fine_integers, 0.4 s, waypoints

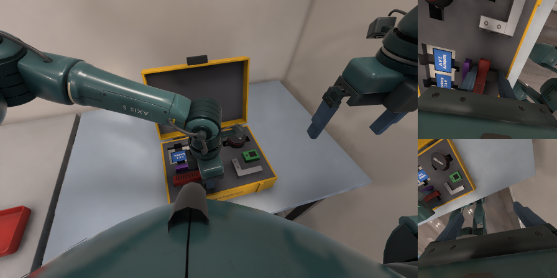R 301 -269 273, 0 -1 -100, 0 -100 1, 110. L 332 -21 76, 0 -3 -100, -98 -19 1, 43. Base. Head -5 50. Camera 106 -6 505, 63 -5 -77, -8 -100 0
30092,-26862,27275,31335,-1,10,11000,33187,-2131,7598,24009,-19879,224,4321,0,0,0,-802,8812

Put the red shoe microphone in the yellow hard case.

30088,-26857,27305,31335,0,13,11000,33094,-2135,7534,24016,-19879,262,5821,-5,4,-5,-798,8814
